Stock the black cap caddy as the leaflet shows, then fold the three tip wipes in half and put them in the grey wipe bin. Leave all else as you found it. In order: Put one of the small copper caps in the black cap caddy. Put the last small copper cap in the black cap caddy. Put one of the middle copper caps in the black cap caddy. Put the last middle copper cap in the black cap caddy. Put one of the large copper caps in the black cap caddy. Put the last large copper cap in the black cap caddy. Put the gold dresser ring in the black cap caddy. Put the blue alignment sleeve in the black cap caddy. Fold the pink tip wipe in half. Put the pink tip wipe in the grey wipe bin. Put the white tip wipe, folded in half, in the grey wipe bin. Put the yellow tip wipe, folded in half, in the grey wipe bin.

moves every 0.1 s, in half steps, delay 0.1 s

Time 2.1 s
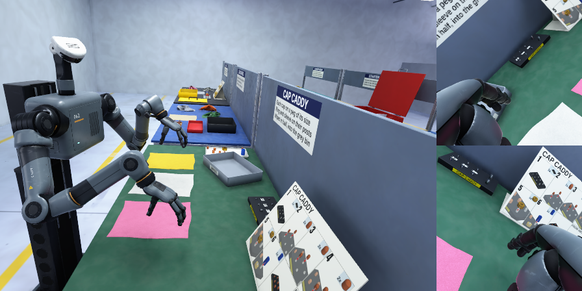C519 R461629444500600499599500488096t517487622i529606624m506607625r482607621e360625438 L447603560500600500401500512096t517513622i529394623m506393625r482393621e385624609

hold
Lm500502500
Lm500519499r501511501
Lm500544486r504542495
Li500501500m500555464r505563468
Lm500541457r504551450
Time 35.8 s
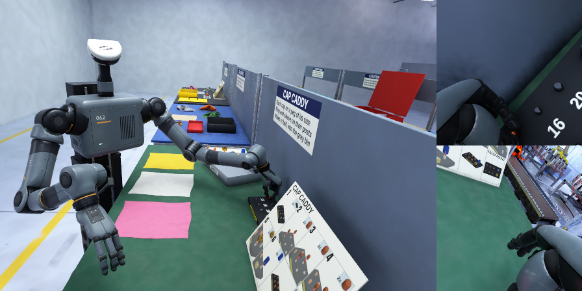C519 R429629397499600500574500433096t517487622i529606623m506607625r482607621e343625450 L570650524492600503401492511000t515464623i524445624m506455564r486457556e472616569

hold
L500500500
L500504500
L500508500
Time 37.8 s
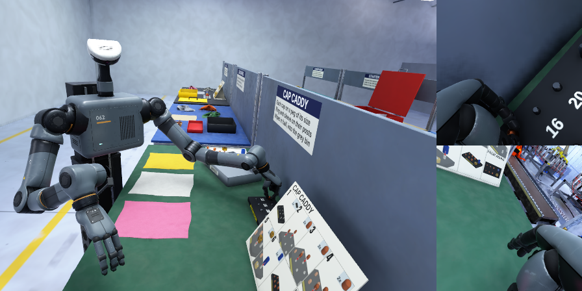C519 R429629397500600500574500433096t517487622i529606623m506607625r482607621e343625451 L569650524492600503401492511000t516464623i524445624m506455564r486457556e472616569

Lt505490497i499508497
Lt505492498i500506498
hold
Lt503492498
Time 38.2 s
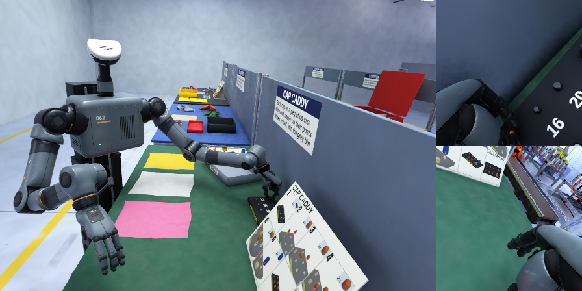C519 R429629397500600500574500433096t517487622i529606623m506607625r482607621e343625450 L569650524492600503401492511000t517465623i524443625m506455564r486457556e472616569

L500502500
L500504500
hold
hold
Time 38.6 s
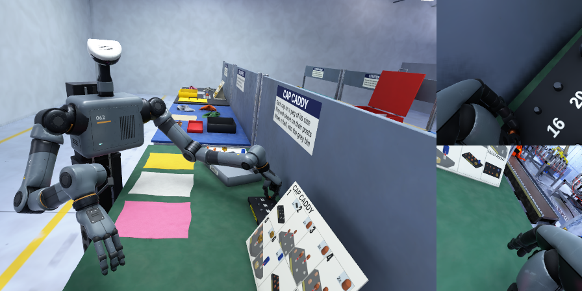C519 R429629397500600500574500433096t517487622i529606623m506607625r482607621e343625450 L570650524492600503401492511000t518465623i524443625m506455564r486457556e472616569

Lt501493498i499507498
Lt501498499i500502499
Lt500501500i500499500
Lt500501500i500499500
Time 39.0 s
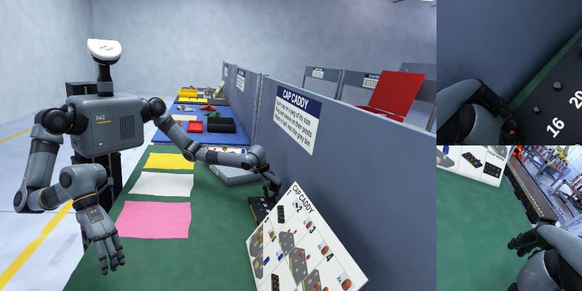C519 R429629397500600500574500433096t517487622i529606623m506607625r482607621e343625451 L569650524492600503401492511000t517466623i524442625m506455564r486457556e472616569

Lt500502500i500498500
Lt500502500i500497500
Lt501506500i501493500m500500502r500501502
Lt500506500i501491500m500501505r500501505
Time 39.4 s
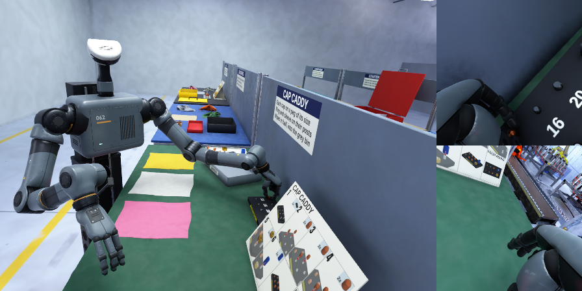C519 R429629397499600500574500433096t517487622i529606623m506607625r482607621e343625451 L570651524492600503401492511004t517468623i525441625m506455564r486457556e472616569

Li501491500m500502507r500501505
Lt499502500i500493500m500501507r500501505
Lm500500506r500501505
Li500497501r500501505
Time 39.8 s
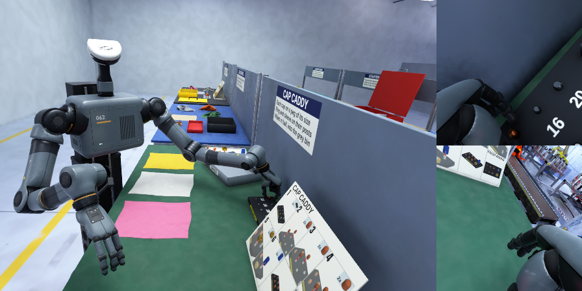C519 R429629397500600500574500433096t517487622i529606623m506607625r482607621e343625451 L570650524492600503401492511013t517474623i525432624m506457572r487459562e472616569

hold
Li500499501m500500501
hold
Li500500501
hold
Li500501500
L500498500
L500490500
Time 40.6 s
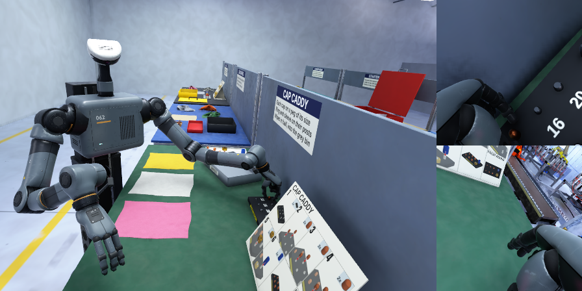C519 R429629397500600500574500433096t517487622i529606623m506607625r482607621e343625451 L570650524492600503401492511013t517474623i525432626m506457575r487459566e472616569

L500474500i500501500
L497462503500498497500
L487458516499496493500
L479462527497496492500
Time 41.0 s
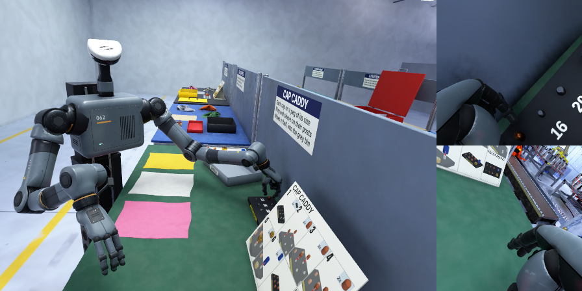C519 R429629397499600500574500433096t517487622i529606623m506607625r482607621e343625451 L569645524493600503401493510013t517474623i525433625m506457575r487459566e472616570

L476472533497496494500
L477484531499498496500
L483492523499498496500
L490496513
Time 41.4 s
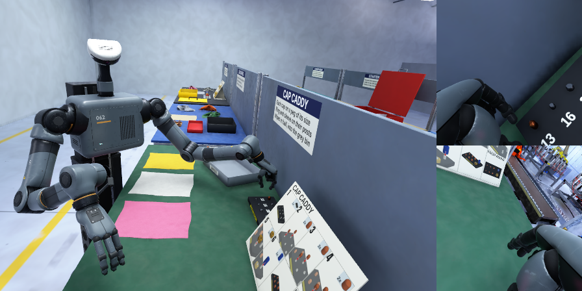C519 R429629397499600500574500433096t517487622i529606623m506607625r482607621e343625450 L565639531498600501400498508013t517474623i525433625m506457575r487459566e467620576

L496498504
L499500501
hold
hold
L497496508500498500500
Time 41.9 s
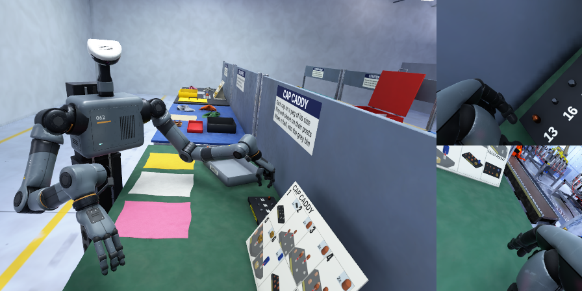C519 R429629397499600500574500433096t517487622i529606623m506607625r482607621e343625450 L563639533499600500400499507013t517474623i525433625m506457575r487459566e466621577

L496494518
L493490533500494500500
L490484550500492500500e490502530
L487478561500490500500
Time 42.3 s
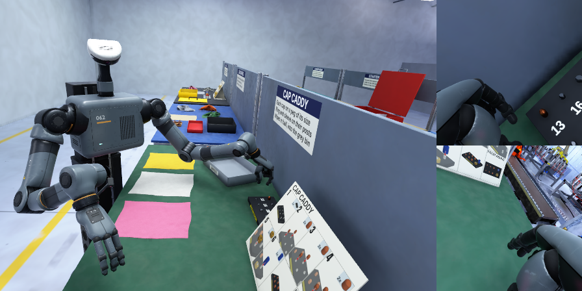C519 R429629397499600500574500433096t517487622i529606623m506607625r482607621e343625451 L562637538499600500400499504013t517474623i525433625m506457575r487459566e465621579

L485478569500488500500
L485480572500488500500
L483482574500488500500
L483486574500488500500
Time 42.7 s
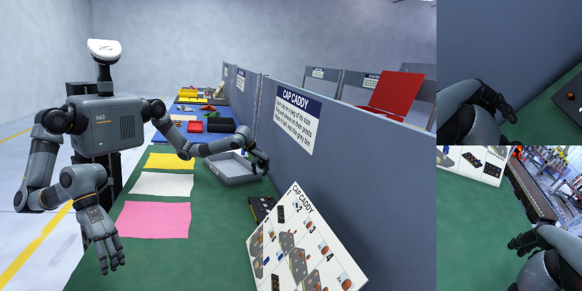C519 R429629397499600500574500433096t517487622i529606623m506607625r482607621e343625451 L559632554500600500400500495013t517474623i525433625m506457575r487459566e461622587

L483492574500486500500
L482494575500486500500
L482496575501486501500
L483496574501486501500
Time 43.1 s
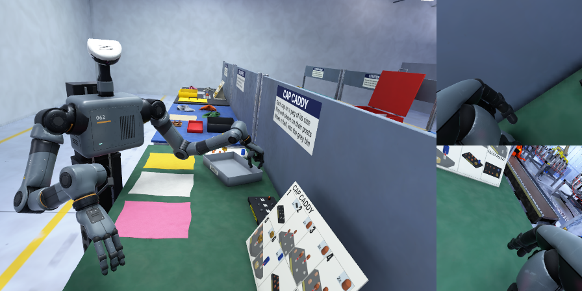C519 R429629397499600500574500433096t517487622i529606623m506607625r482607621e343625451 L555630570500600499401500485013t517474623i525433625m506457575r487459566e456624593

L483498574501486501500
L482498575500486500500
L482498575501484499500
L482498575503484500500
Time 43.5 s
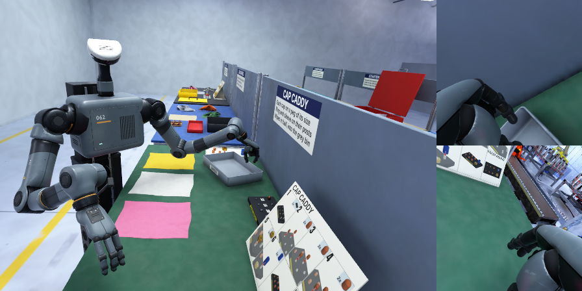C519 R429629397499600500574500433096t517487622i529606623m506607625r482607621e343625451 L551630587500600499403500474013t517474623i525433625m506457575r487459566e451625599

L482498575501486501500e480498528
L483498574500486500500
L482498575500486500500
L480498574500486500500
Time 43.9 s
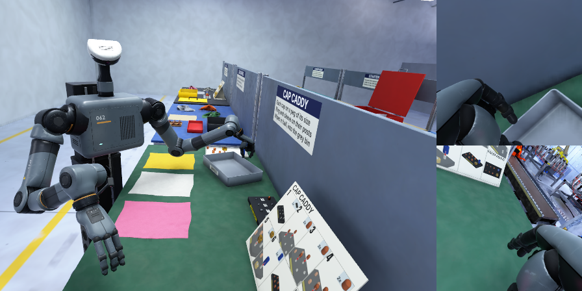C519 R429629397499600500574500433096t517487622i529606623m506607625r482607621e343626450 L547630604500600500407500463013t517474623i525433625m506457575r487459566e446625604

L479498572500484500500
L479498572500484500500
L479500575501486501500
L478500574501486501500
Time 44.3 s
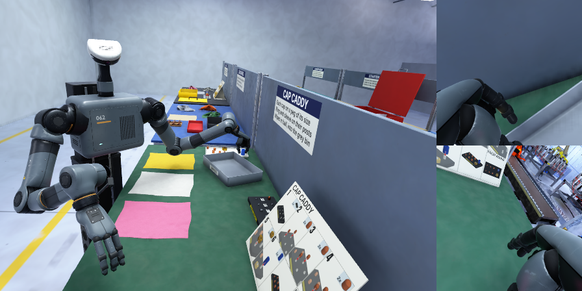C519 R429629397500600500574500433096t517487622i529606623m506607625r482607621e343625450 L542629620500600499412500452013t517474623i525433625m506457575r487459566e442624608

L478500574501484499500
L476500572501484499500
L473502572500484500500
L473504572501482501500e482492518
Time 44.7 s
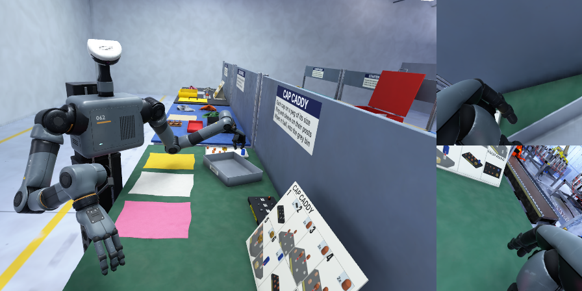C519 R429629397499600500574500433096t517487622i529606623m506607625r482607621e343625450 L537630636500600500418500442013t517474623i525433625m506457575r487459566e438624611

L473506572501482501500
L472508571500482500500
L472508571500484500500
L471508572501484499500
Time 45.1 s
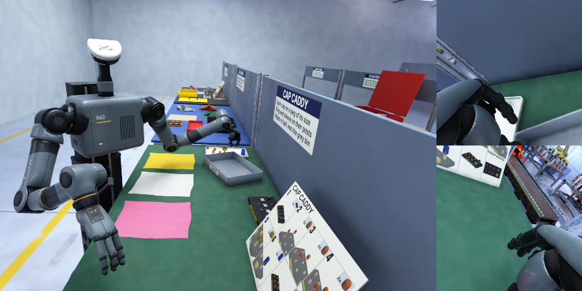C519 R429629397499600500574500433096t517487622i529606623m506607625r482607621e343625451 L530631652500600499427500432013t517474623i525433625m506457575r487459566e435622614

L470510569501482499500
L469512568500482500500
L469512568501484501500
L470510561501486501500
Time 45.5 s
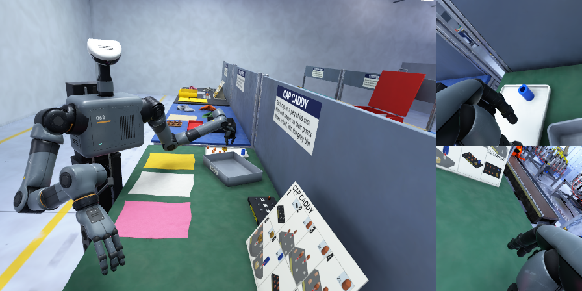C519 R429629397499600500574500433096t517487622i529606623m506607625r482607621e343625451 L524634668500600499436500423013t517474623i525433625m506457575r487459566e432621616

L476508552501486499500
L483506537501490499500
L489504523500494500500
L494502509
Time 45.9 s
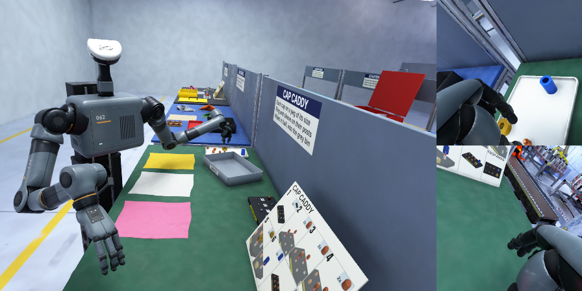C519 R429629397500600500574500433096t517487622i529606623m506607625r482607621e343625451 L519636678500600500443500418013t517474623i525433625m506457575r487459566e431620618

hold
L500500500
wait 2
Lt500504501i500495501m500500504
Lt500516502i502482502m500498520
